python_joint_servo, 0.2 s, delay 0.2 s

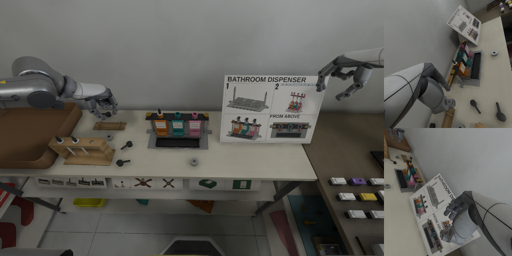R joints 103 104 -104 123 105 -42 -1, 549 -415 327, -1 0 -100, 82 57 0, 36, tips 14 24 134, 26 77 136, 7 77 135, -11 43 71. L joints 66 90 -80 126 82 -33 8, 560 319 201, 1 0 -100, -68 73 0, 12, tips 15 -31 134, 16 -71 136, 7 -47 80, -11 -43 71. Torso joints 784. Base. Head 1 51. Camera 131 1 653, 63 1 -78, 2 -100 0
right.servo_j([1.796, 1.814, -1.814, 2.141, 1.829, -0.730, -0.013])
right.gripper.move(0.036)
right.move_thumb(0.014, 0.024, 0.134)
right.move_index(0.026, 0.077, 0.136)
right.move_middle(0.007, 0.077, 0.135)
right.move_ring(-0.011, 0.043, 0.071)
left.servo_j([1.147, 1.572, -1.392, 2.207, 1.429, -0.577, 0.133])
left.gripper.move(0.012)
left.move_thumb(0.015, -0.031, 0.134)
left.move_index(0.016, -0.071, 0.136)
left.move_middle(0.007, -0.047, 0.080)
left.move_ring(-0.011, -0.043, 0.071)
torso.move(0.784)
base.move(0.000, 0.000, 0.000)
head.move(0.019, 0.885)

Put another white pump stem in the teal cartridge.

right.servo_j([1.796, 1.813, -1.814, 2.140, 1.828, -0.730, -0.012])
right.gripper.move(0.037)
right.move_thumb(0.014, 0.025, 0.134)
right.move_middle(0.007, 0.076, 0.135)
left.servo_j([1.077, 1.744, -1.329, 2.084, 2.055, -0.648, -0.665])
left.move_thumb(0.015, -0.030, 0.134)
